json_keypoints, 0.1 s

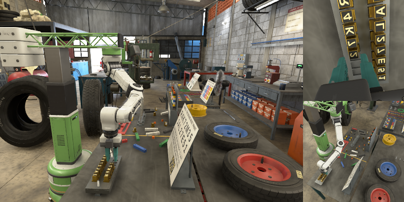R 472 -604 90, 0 0 -100, -100 -3 0, 26. Base. Camera 703 -1382 588, -5 97 -25, 100 5 1
{"arm": {"points": [471.4, -603.2, 210.2, 494.9, -603.0, 90.3, 448.5, -604.4, 90.2]}, "base": [0.0, 0.0, 0.000]}

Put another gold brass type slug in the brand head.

{"arm": {"points": [477.7, -573.4, 228.9, 504.0, -570.1, 108.9, 452.1, -577.6, 108.8]}, "base": [-0.1, 0.1, 0.000]}
